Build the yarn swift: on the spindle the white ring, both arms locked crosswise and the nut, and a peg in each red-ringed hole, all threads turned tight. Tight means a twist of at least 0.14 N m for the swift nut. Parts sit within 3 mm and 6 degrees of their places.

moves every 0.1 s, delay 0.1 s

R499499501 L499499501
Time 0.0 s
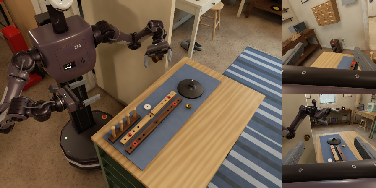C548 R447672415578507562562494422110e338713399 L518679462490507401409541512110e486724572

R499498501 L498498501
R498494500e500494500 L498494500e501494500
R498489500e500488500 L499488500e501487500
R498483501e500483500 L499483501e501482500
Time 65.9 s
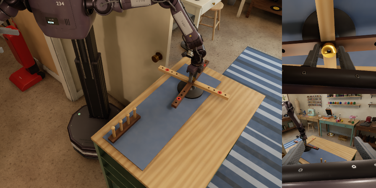C548 R376622427599507491491494401110e286663491 L578746502500600500552500586040e528615510

L499499501500482500500
hold
hold
L499499501500500500500
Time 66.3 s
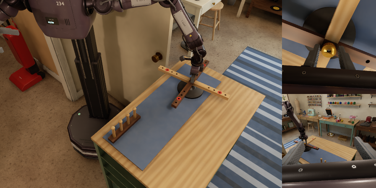C548 R376622427599507491491494401110e286663491 L578746502500600500528500596034e528616511

hold
hold
hold
L499499502500525500500
L499499501500550500500
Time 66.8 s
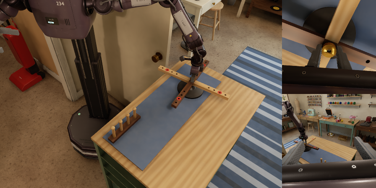C548 R376622427599507491491494401110e286663491 L578746502500600500533500595031e528616511

L499499501500558500500
L499499501500559500500
L499499501500559500500
L499499501500559500500
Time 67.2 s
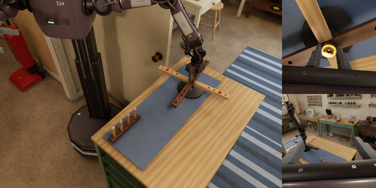C548 R376622427599507491491494401110e286663491 L578746502500600500594500535031e528615508

L499499501500559500500
L499499501500559500500
L499499501500559500500
L499499501500559500500
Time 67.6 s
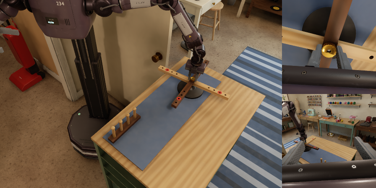C548 R376622427599507491491494401110e286663491 L578746502500600500586500449031e528615505

L499499501500559500500
L499499501500559500500
L499499501500559500500
L499499501500559500500
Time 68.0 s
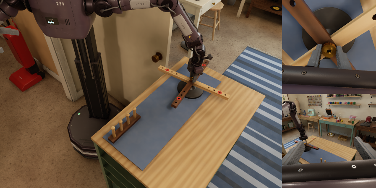C548 R376622427599507491491494401110e286663491 L578746502500600500503500400031e528616501

L499499501500559500500
L499499501501559500500
L499499501500560500500
L499499501500560500500
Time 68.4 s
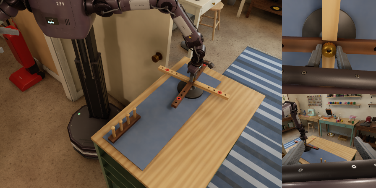C548 R376622427599507491491494401110e286663491 L578746502500600500432500427031e527616500

L499499501500559500500
L499499501500559500500
L499499501500559500500
L499499501500559500500
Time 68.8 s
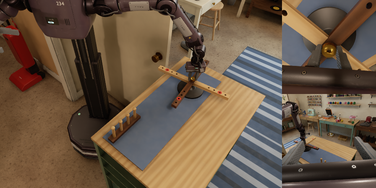C548 R376622427599507491491494401110e286663491 L578746502500600500400500508030e527617497

L499499501500559500500
L499499501500559500500
L499499501500559500500
L499499501500559500500
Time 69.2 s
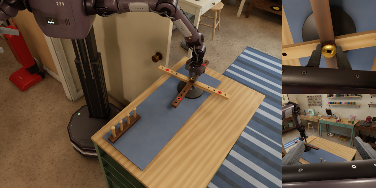C548 R376622427599507491491494401110e286663491 L578746502500600500444500583030e527618494

L499499501500559500500
L499499501500556500510
L499499501500538500500
L499499501500518500500
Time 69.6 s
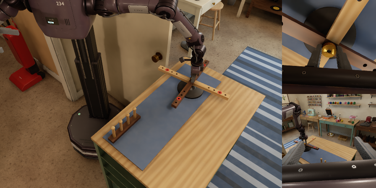C548 R376622427599507491491494401110e286663491 L578746502500600500524500597030e526620492

L499499501500506500500
hold
hold
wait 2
L499499501500476500500
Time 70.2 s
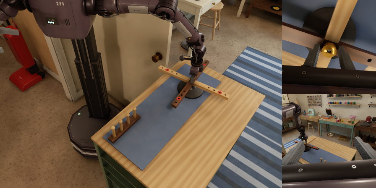C548 R376622427599507491491494401110e286663491 L578746502500600500533500595040e526620491

L499499501500452500500
L499499502500444500500
L499499502500444500500
L499499501500444500500
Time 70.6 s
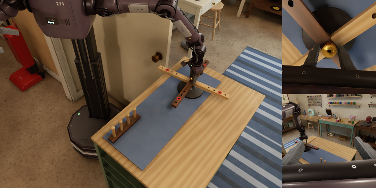C548 R376622427599507491491494401110e286663491 L578746502500600500467500594040e526619493

L499499501500443500500
L499499502500443500500
L499499502500443499500
L499499501500443499500
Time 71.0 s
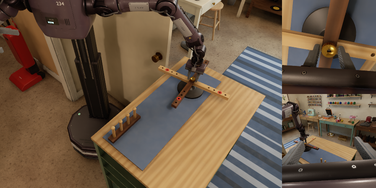C548 R376622427599507491491495401110e286663491 L578746502500600501403500526040e527618496

L499499501500444500500
L499499501499444500500
L500499501499443499500
L500499501500443500500
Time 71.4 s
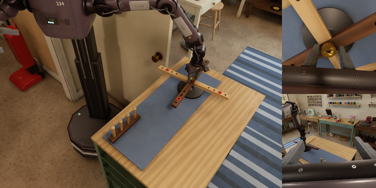C548 R376622427599507491491495401110e286663491 L578746502500600500412500453040e527617498

L499499501500444500500
L499499501500444500500
L499498501500443500500
L499498501500443500500
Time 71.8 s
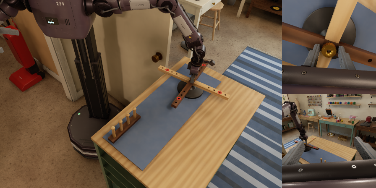C548 R376622427599507491491494401110e286663491 L578746502500600500478500403040e528616501

L499499501500444500500
L499499502500444500500
L500499502500443500500
L500499501500443500500
